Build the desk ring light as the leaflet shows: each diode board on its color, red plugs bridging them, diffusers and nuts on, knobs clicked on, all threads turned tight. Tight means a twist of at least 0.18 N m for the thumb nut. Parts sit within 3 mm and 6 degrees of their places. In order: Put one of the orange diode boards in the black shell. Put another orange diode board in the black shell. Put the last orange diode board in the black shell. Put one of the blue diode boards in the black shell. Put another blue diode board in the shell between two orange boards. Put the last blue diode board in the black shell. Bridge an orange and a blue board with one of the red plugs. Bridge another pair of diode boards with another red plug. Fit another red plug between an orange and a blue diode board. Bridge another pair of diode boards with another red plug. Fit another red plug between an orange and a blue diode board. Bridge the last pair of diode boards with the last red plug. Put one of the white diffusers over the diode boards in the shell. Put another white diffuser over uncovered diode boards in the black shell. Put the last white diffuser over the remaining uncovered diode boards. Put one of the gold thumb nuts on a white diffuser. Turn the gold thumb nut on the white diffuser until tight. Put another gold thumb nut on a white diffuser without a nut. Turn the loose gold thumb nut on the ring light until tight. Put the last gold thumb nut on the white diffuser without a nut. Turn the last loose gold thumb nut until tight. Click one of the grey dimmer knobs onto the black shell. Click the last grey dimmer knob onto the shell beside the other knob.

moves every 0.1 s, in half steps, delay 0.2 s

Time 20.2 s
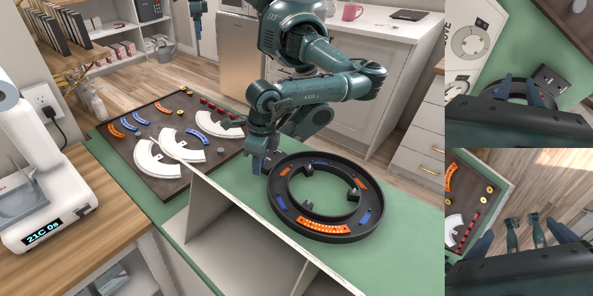C541 R472580538500600500498500600110e496537609 L514621377500600499544500590030e585575401

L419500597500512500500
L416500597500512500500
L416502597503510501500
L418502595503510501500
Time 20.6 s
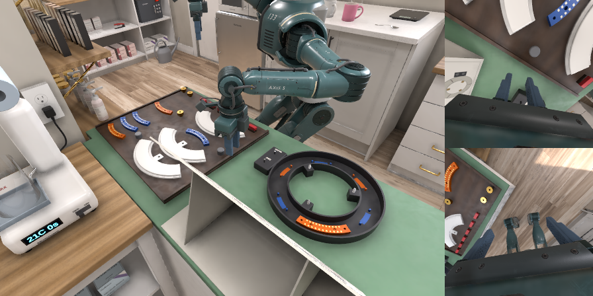C541 R472580538500600500498500600110e496537609 L497621398500600499551501586030e571574399

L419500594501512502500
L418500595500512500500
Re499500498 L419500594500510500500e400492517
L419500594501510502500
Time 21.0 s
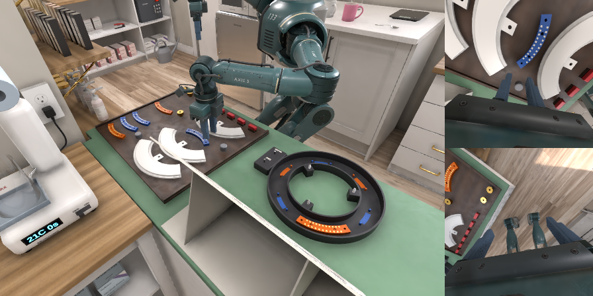C541 R472580538500600500498500600110e496537609 L479621418500600499558500581030e552574400

L419498594501512502500
L418500595500512500500
L416500594500510500500
L416500594501510502500
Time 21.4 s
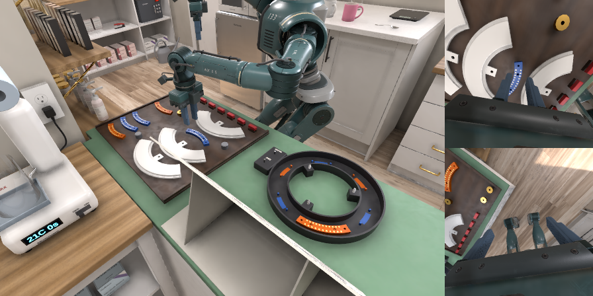C541 R472580538500600500498500600110e496537609 L462621439500600499564500576030e530573407

L418500593501512502500e408494568
L418500593499512503500e416490575
L418502593499510503500
L425506585500510500500
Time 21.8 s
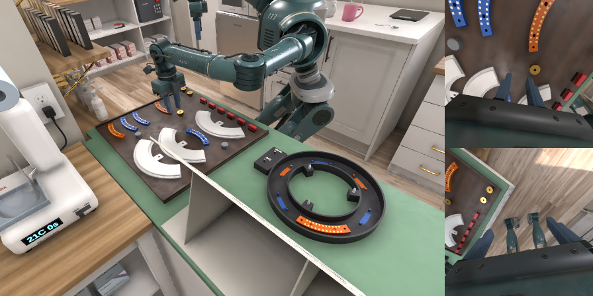C541 R472580538500600500498500600110e496537609 L445621459500600500570500571030e510571422

L434510574500508500500
L456516549499506503500
L476520526
L490514507
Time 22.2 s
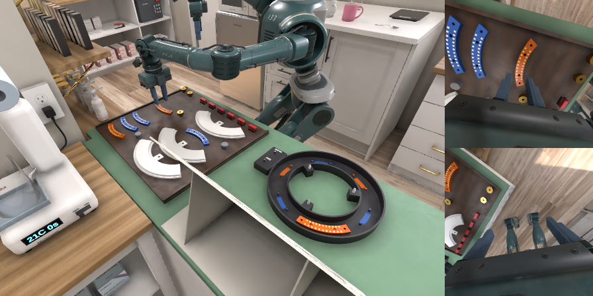C541 R472580538500600500498500600110e497537609 L431623475500600499574500567030e497572439

hold
hold
hold
hold
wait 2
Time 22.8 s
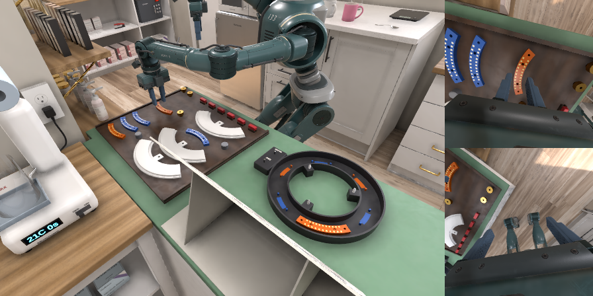C541 R472580538500600500498500600110e497537609 L430625476500600500575501567030e497573440

L502508499
L502516499502502499500
L502526499
L502530499
L502526499
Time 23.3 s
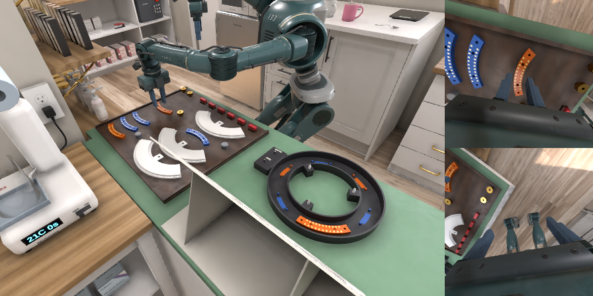C541 R472580538500600500498500600110e497537609 L431629476500600500575500566030e497575440

L500520500
L500514500
L500508500
hold
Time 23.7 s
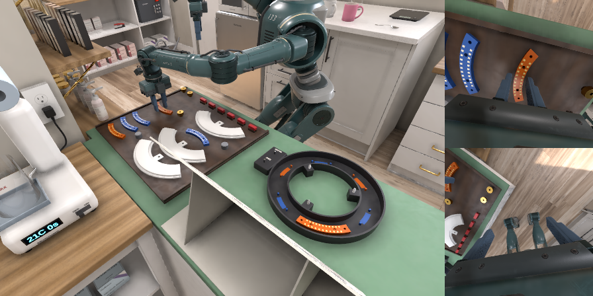C541 R472580538500600500498500600110e497537609 L431633475500600500575500566030e497577440

L500500500500500500480
hold
hold
hold
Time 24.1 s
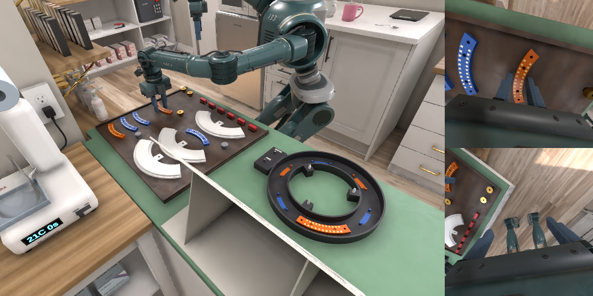C541 R472580538500600500498500600110e497537609 L431633475500600500575500566021e497577440

hold
hold
L500484500
L503466498
Re498500501 L517446486500508500500e512470479
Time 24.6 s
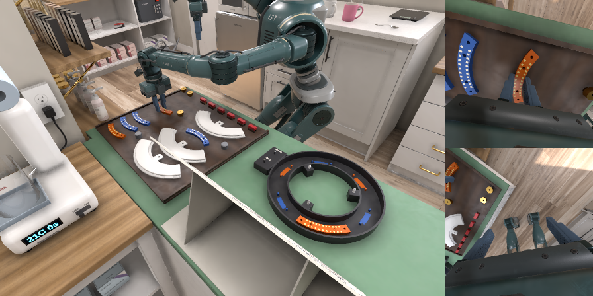C541 R472580538500600500498500600110e497537609 L431633475500600500575500566020e497577440

L537440470500516500500e527468455
L564454444500526500500e551478429
L588478427499534498500e571494410
L600494417501538497500e588504406
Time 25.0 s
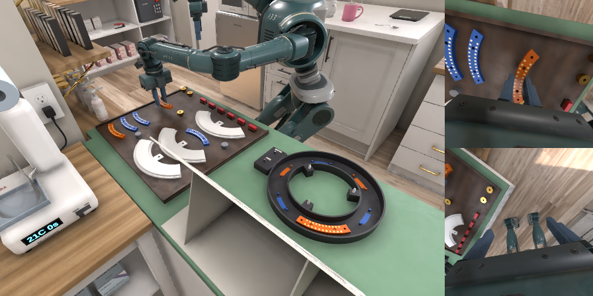C541 R472580538500600500498500600110e496537609 L436621471499600500580500560020e503571430

L602496415502540499500e595502413
L603502417501542497500e603502424
L602500415499542498500
L602500415499540498500
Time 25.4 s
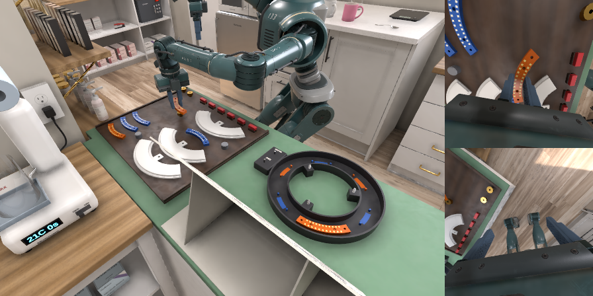C541 R472580538500600500498500600110e496537609 L456620453500600500594500535020e523572411

L604498414500540500500
L604502414499542498500
L603502413499542498500
L599500415499540498500
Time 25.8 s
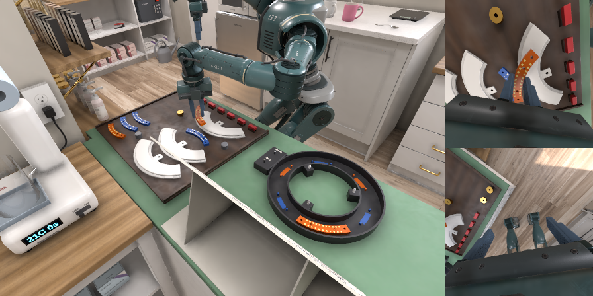C541 R472580538500600500498500600110e496538609 L478620435499600500600501506020e548574401

L599500415500540500500
L600500417500542500500
L602500415500542500500
L601498414499542498500
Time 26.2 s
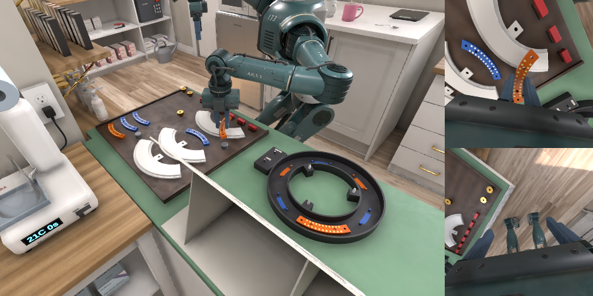C541 R472580538500600500498500600110e496538609 L499620417499600500597501476020e575575399

L601500414499542498500
Re498500501 L601500414497540499500e591508537
L598502416498540501500e577510537
L589514424500538500500e563508535
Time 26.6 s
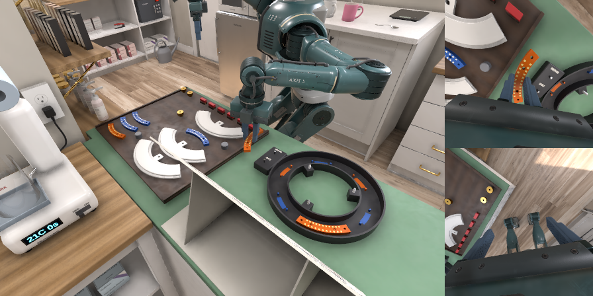C541 R472580538500600500498500600110e496538609 L521620399500600500585500448020e597576406

L573526437499532498500e549502529
L546532461497520499500e531504520
L524532481
L505520494500502500500
